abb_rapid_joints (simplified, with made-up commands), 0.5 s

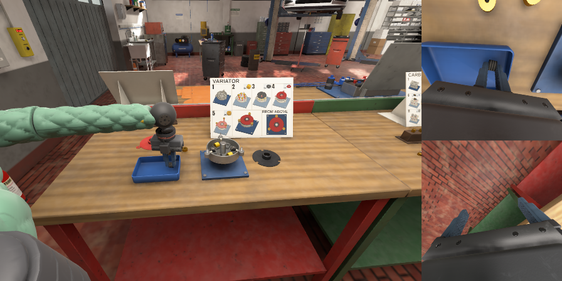R joints 114 78 -100 106 -81 102 -151, 660 -559 224, 0 0 -100, 0 100 0, 110. L joints 99 86 -103 127 -92 86 66, 554 482 29, 0 0 -100, 43 -90 0, 17. Torso joints 623. Head 31 32. Camera 136 46 503, 73 43 -54, 51 -86 0
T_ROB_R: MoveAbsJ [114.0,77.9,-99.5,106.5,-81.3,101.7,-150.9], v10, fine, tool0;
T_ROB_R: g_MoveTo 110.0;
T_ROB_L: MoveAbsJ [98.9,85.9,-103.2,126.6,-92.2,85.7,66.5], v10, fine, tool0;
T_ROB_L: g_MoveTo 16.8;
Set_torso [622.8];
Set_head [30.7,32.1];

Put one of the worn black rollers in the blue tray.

T_ROB_L: MoveAbsJ [98.8,85.8,-103.2,126.6,-92.2,85.7,66.6], v10, fine, tool0;
T_ROB_L: g_MoveTo 31.8;
Set_head [30.6,32.1];
